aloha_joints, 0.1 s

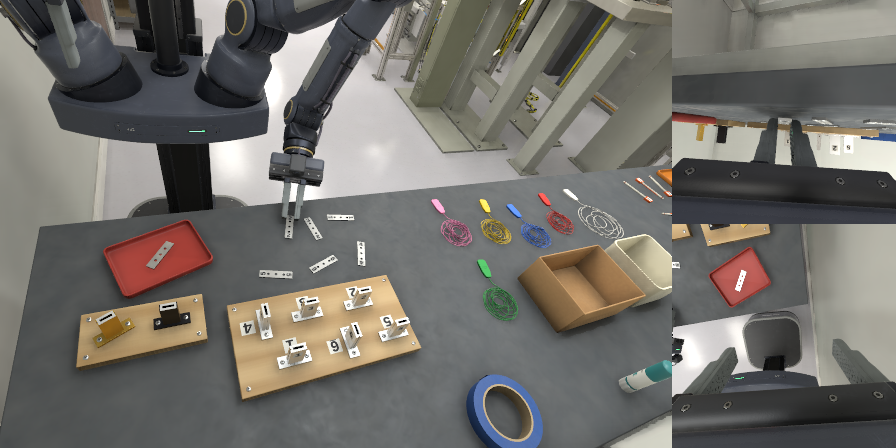R joints -27 17 -2 84 -18 88 27, 428 -126 317, 0 0 -100, 0 -100 0, 110. L joints 27 45 -4 138 -33 -62 158, 438 238 18, 84 -21 -50, 24 97 0, 14. Torso joints 534. Camera 930 92 575, -60 31 -73, 24 95 20
[0.472, 0.780, -0.077, 2.417, -0.571, -1.078, 2.753, 0.12, -0.469, 0.299, -0.029, 1.470, -0.307, 1.530, 0.478, 1.00, 0.534]

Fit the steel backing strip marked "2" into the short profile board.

[0.446, 0.683, -0.064, 2.441, -0.562, -1.003, 2.768, 0.00, -0.469, 0.298, -0.029, 1.471, -0.307, 1.530, 0.479, 1.00, 0.534]
